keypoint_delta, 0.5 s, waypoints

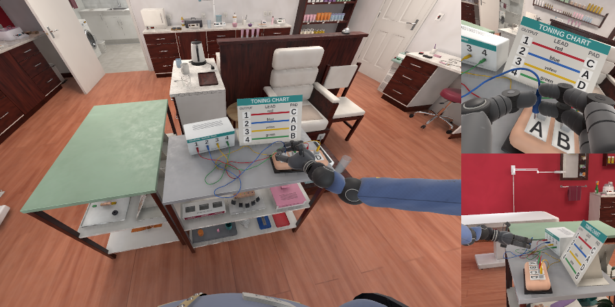R 261 586 616, -26 31 91, 91 -22 34, 2, tips 0 -14 159, 15 10 160, -15 11 160. Base. Camera 745, 0 71 70, 100 1 0

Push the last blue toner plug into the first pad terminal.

R497520526551423527546429514t500510494i500492495m500492496 B500500500
